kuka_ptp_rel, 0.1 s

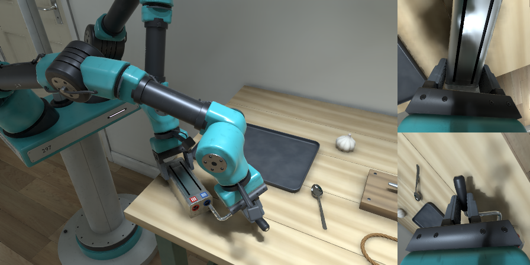R joints -18 75 43 -16 49 44, 872 23 863, 29 22 -93, -29 -91 -30, 17. L joints -15 47 121 -101 18 93, 616 22 839, 33 -11 -94, -31 -95 0, 65. Camera 1165 -392 1455, -59 55 -59, 71 70 -7

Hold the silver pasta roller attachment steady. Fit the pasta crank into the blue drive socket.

R: GRIP(0.0)
L: GRIP(54.9)
